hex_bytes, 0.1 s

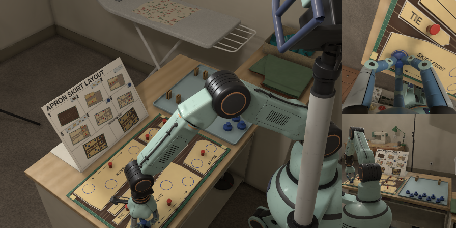R -90 1086 661, 1 100 1, 59 -1 81, 11, tips 0 -14 146, 13 7 146, -11 6 147. Base. Camera 1126, 0 67 74, 100 0 0

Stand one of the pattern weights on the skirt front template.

8017FE7F9800800800E9D8007D180E8368218157C5821814800800800
